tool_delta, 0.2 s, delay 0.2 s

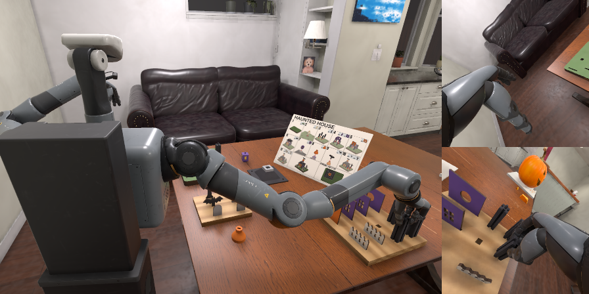R 622 562 643, 5 100 1, 94 -5 33, 19, tips 17 29 123, 25 65 125, 6 65 124, -13 40 62. L -499 301 1097, 0 100 0, 6 0 -100, 96, tips 17 13 122, 29 -106 123, 6 -107 125, -18 -107 121. Base. Camera 673, 0 42 91, 100 -1 0

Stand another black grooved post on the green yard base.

R500500496500500500485t505535485i498481493m500483493r500501495 L500500500 B500500500
